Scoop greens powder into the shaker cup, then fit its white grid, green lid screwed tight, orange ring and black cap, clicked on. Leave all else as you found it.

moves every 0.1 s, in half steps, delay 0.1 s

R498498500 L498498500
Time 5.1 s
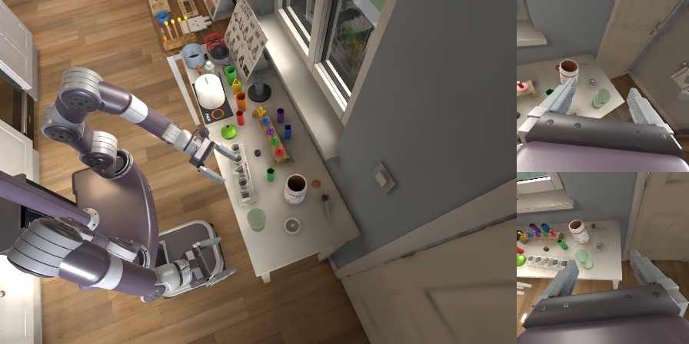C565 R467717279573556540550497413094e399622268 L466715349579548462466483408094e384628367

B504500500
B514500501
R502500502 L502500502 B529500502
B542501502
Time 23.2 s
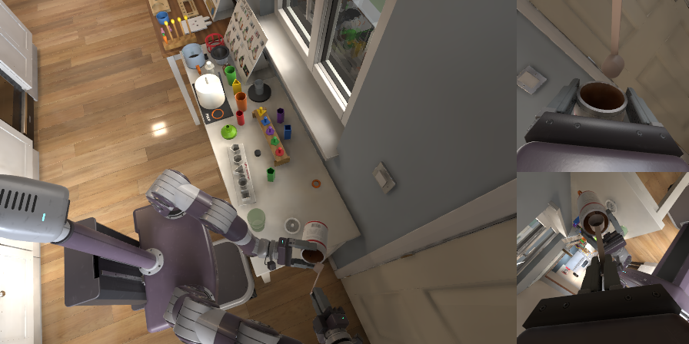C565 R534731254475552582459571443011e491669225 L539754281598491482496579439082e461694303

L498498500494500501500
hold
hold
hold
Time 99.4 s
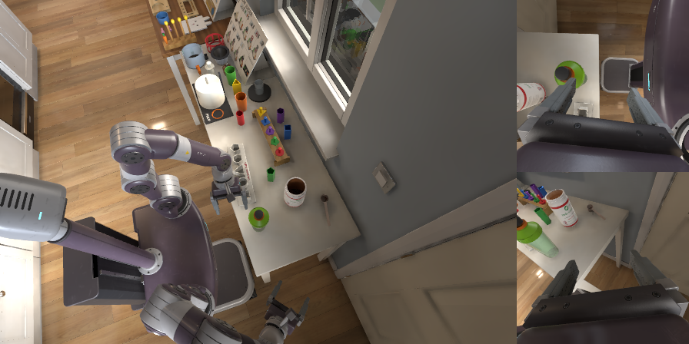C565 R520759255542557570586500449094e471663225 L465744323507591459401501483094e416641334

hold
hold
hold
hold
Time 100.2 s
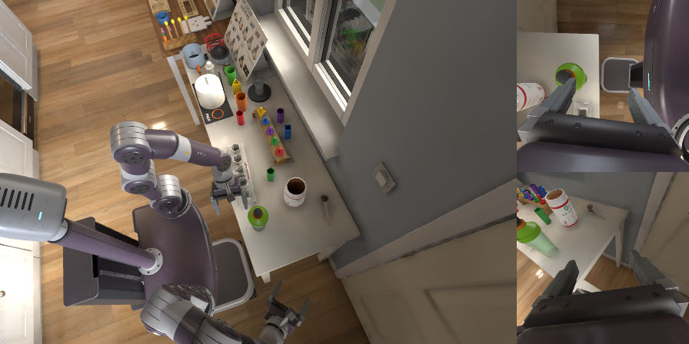C565 R520759255542557570586500449094e471663225 L465744323507591459401500483094e416641334

hold
hold
hold
hold
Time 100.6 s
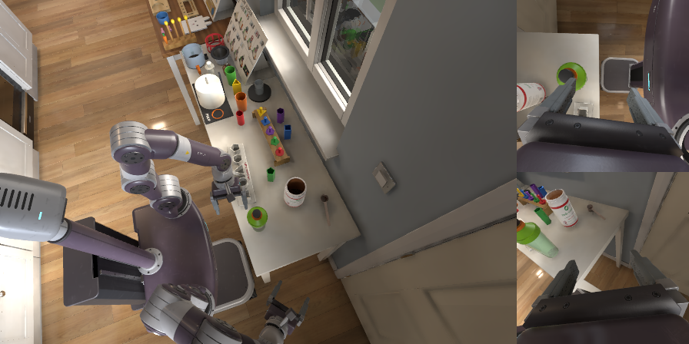C565 R520759255542557570586500449094e471663225 L465744323507591459401501483094e416641334

hold
hold
hold
hold
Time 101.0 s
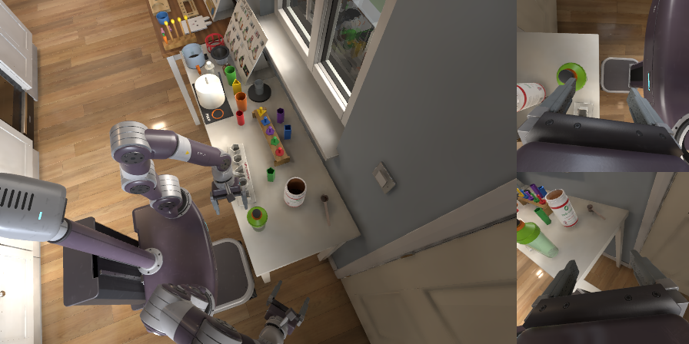C565 R520759255542557570586500449094e471663225 L465744323507591459401500483094e416641334

hold
hold
hold
hold
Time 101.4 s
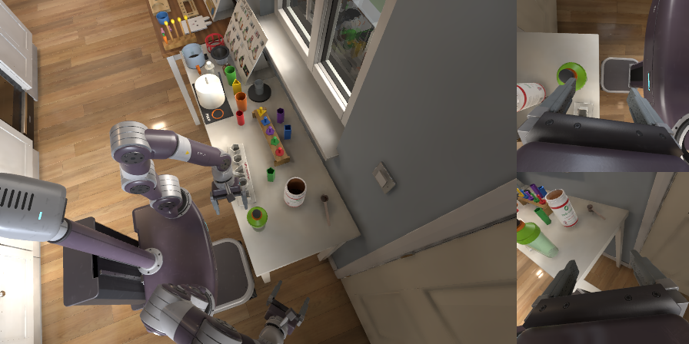C565 R520759255542557570586500449094e471663225 L465744323507591459401500483094e416641334

hold
hold
hold
hold
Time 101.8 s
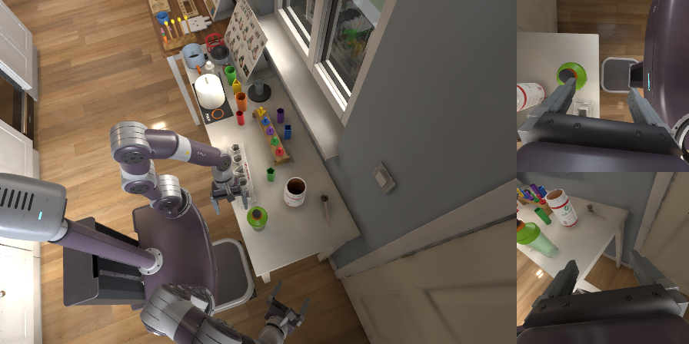C565 R520759255542557570586500449094e471663225 L465744323507591459401501483094e416641334

hold
hold
hold
hold
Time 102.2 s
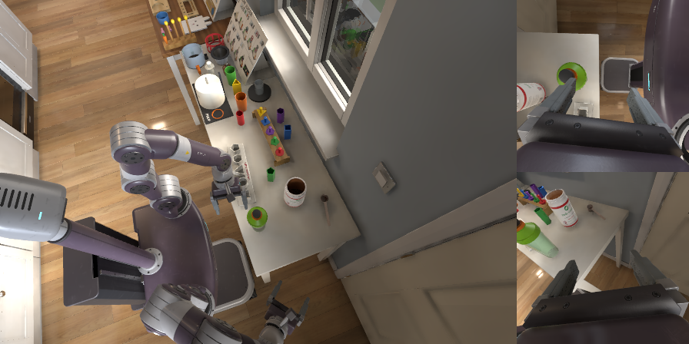C565 R520759255542557570586500449094e471663225 L465744323507591459401501483094e416641334

hold
hold
hold
hold
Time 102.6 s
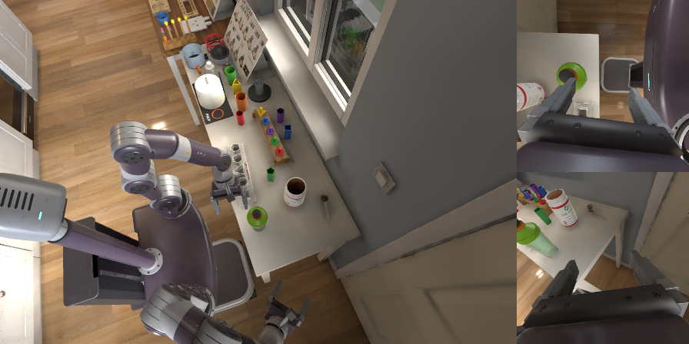C565 R520759255542557570586500449094e471663225 L465744323507591459401501483094e416641334

done
